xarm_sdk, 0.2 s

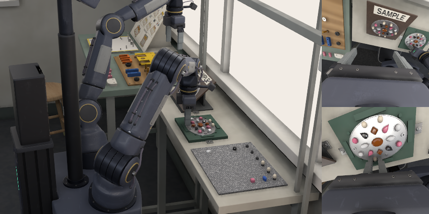R 437 83 26, 0 0 -100, -32 -95 0, 15. L 491 351 259, 0 0 -100, 0 -100 0, 110. Base. Camera -296 -1476 857, 34 85 -41, 93 -37 1
right.set_servo_cartesian([437.2, 83.0, 26.3, 179.9, 0.1, -18.7])
right.set_gripper_position(119)
left.set_servo_cartesian([491.3, 351.4, 258.5, 179.9, 0.1, 0.0])
left.set_gripper_position(850)
base.move(0.0, 0.0, 0.0)

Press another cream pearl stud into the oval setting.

right.set_servo_cartesian([437.5, 83.1, 32.2, 179.9, 0.1, -18.7])
left.set_servo_cartesian([491.6, 351.3, 258.4, 180.0, 0.1, 0.0])
base.move(0.1, 0.0, 0.0)
